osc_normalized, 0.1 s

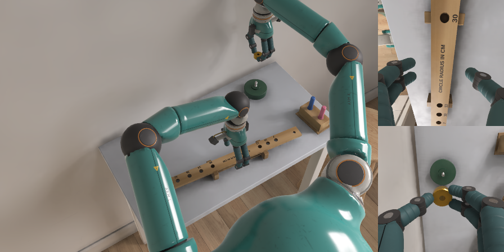R 617 -380 188, -1 0 -100, -100 -3 1, 21, tips 0 -19 145, 12 19 146, -12 19 146. L 402 -126 68, -2 0 -100, 99 -15 -2, 73, tips 0 45 145, 12 -45 147, -12 -45 147. Base. Camera -128 320 1138, 52 -29 -80, -54 -84 -5

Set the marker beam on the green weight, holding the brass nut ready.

[0.000, 0.000, 0.000, 0.000, 0.000, 0.000, 0.91, 0.000, 0.000, 0.000, 0.000, 0.000, 0.000, 0.000, 0.000, 0.000, 0.003, 0.004, -0.044, 0.000, 0.000, 0.000, 0.05, 0.000, -0.009, 0.000, 0.000, 0.021, 0.000, 0.000, 0.021, 0.000, 0.000, 0.000, 0.000]
